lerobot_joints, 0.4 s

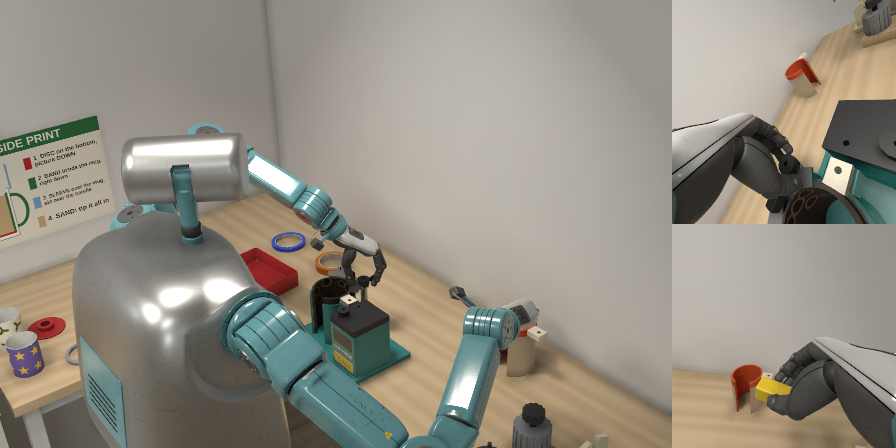R joints 26 61 -9 115 61 -52 55, 537 -301 243, 29 58 -76, 95 -25 17, 19, tips 15 29 124, 21 63 125, 4 63 125. L joints 112 37 -119 109 64 -42 56, 516 111 160, 0 1 -100, -86 52 1, 31, tips 14 -24 125, 24 -70 126, 6 -69 125. Torso joints 324. Base. Camera -464 -1164 1172, 51 72 -47, 80 -60 -5
{"right_j1.pos": 25.5, "right_j2.pos": 61.0, "right_j3.pos": -9.2, "right_j4.pos": 115.4, "right_j5.pos": 61.0, "right_j6.pos": -52.2, "right_j7.pos": 55.3, "right_grip.pos": 20, "right_thumb_x.pos": 15.4, "right_thumb_y.pos": 28.8, "right_thumb_z.pos": 124.2, "right_index_x.pos": 20.9, "right_index_y.pos": 62.7, "right_index_z.pos": 125.4, "right_middle_x.pos": 3.9, "right_middle_y.pos": 62.6, "right_middle_z.pos": 125.4, "left_j1.pos": 112.3, "left_j2.pos": 37.4, "left_j3.pos": -119.4, "left_j4.pos": 109.2, "left_j5.pos": 63.6, "left_j6.pos": -41.6, "left_j7.pos": 55.7, "left_grip.pos": 32, "left_thumb_x.pos": 14.3, "left_thumb_y.pos": -23.7, "left_thumb_z.pos": 124.5, "left_index_x.pos": 23.9, "left_index_y.pos": -70.1, "left_index_z.pos": 125.8, "left_middle_x.pos": 5.8, "left_middle_y.pos": -69.2, "left_middle_z.pos": 125.1, "t1.pos": 323.8, "forward.pos": 0.0, "left.pos": 0.0, "turn_left.pos": 0.0}

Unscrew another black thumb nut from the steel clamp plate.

{"right_j1.pos": 25.4, "right_j2.pos": 60.9, "right_j3.pos": -9.3, "right_j4.pos": 115.3, "right_j5.pos": 60.8, "right_j6.pos": -52.2, "right_j7.pos": 55.3, "right_grip.pos": 4, "right_thumb_x.pos": 15.9, "right_thumb_y.pos": 44.8, "right_thumb_z.pos": 119.3, "right_index_x.pos": 20.1, "right_index_y.pos": 53.4, "right_index_z.pos": 122.1, "right_middle_x.pos": 4.7, "right_middle_y.pos": 56.3, "right_middle_z.pos": 123.2, "left_j1.pos": 106.6, "left_j2.pos": 39.9, "left_j3.pos": -113.4, "left_j4.pos": 98.3, "left_j5.pos": 100.4, "left_j6.pos": -35.6, "left_j7.pos": -7.9, "left_grip.pos": 32, "left_thumb_x.pos": 14.6, "left_thumb_y.pos": -23.6, "left_thumb_z.pos": 124.6, "left_index_x.pos": 23.9, "left_index_y.pos": -69.9, "left_index_z.pos": 125.8, "left_middle_x.pos": 5.8, "left_middle_y.pos": -68.9, "left_middle_z.pos": 125.1, "t1.pos": 324.8, "forward.pos": 0.0, "left.pos": -0.1, "turn_left.pos": 0.0}
